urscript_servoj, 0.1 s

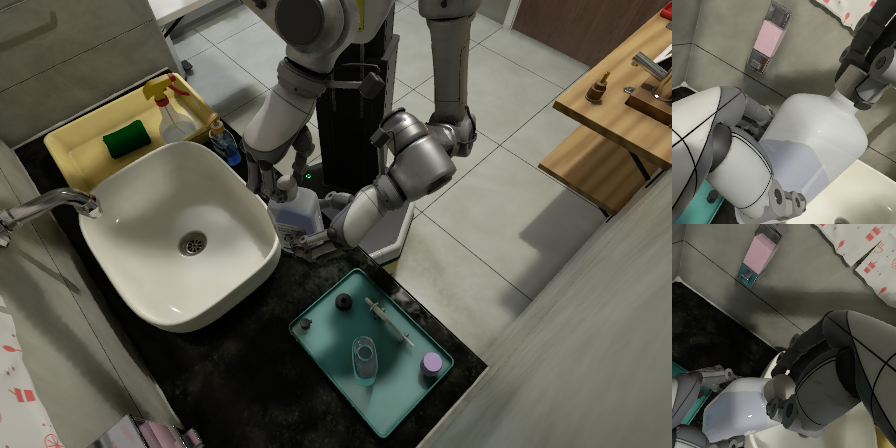R joints 124 16 -101 87 -88 80 -61, 534 130 374, 0 0 -100, 90 -44 0, 20, tips 16 34 133, 26 70 135, 7 70 135, -11 47 60. L joints 4 14 -2 135 47 -72 53, 535 138 263, 8 -88 -46, -100 -9 0, 51, tips 13 -17 134, 24 -83 135, 7 -84 136, -11 -84 132. Torso joints 770. Base. Camera 844 350 856, -47 -22 -85, -36 93 -4
servoj([2.1606, 0.2774, -1.7672, 1.5140, -1.5412, 1.3918, -1.0715]) # right
rq_move(206) # right
set_thumb([0.016, 0.034, 0.133]) # right
set_index([0.026, 0.070, 0.135]) # right
set_middle([0.007, 0.070, 0.135]) # right
set_ring([-0.011, 0.047, 0.060]) # right
servoj([0.0613, 0.2471, -0.0411, 2.3508, 0.8160, -1.2486, 0.9245]) # left
rq_move(129) # left
set_thumb([0.013, -0.017, 0.134]) # left
set_index([0.024, -0.083, 0.135]) # left
set_middle([0.007, -0.084, 0.136]) # left
set_ring([-0.011, -0.084, 0.132]) # left
set_torso([0.770])
set_base([0.000, 0.000, 0.0000])

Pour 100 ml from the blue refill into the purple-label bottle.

servoj([2.1209, 0.4158, -1.7287, 1.6829, -1.7212, 1.1453, -1.4075]) # right
rq_move(242) # right
set_thumb([0.019, 0.071, 0.116]) # right
set_index([0.022, 0.049, 0.127]) # right
set_middle([0.005, 0.051, 0.126]) # right
set_ring([-0.011, 0.046, 0.060]) # right
servoj([0.0625, 0.2484, -0.0397, 2.3519, 0.8185, -1.2495, 0.9261]) # left
rq_move(167) # left
set_thumb([0.015, -0.056, 0.122]) # left
set_index([0.023, -0.061, 0.131]) # left
set_middle([0.006, -0.073, 0.133]) # left
set_ring([-0.010, -0.079, 0.131]) # left
set_base([0.000, 0.000, 0.0002])
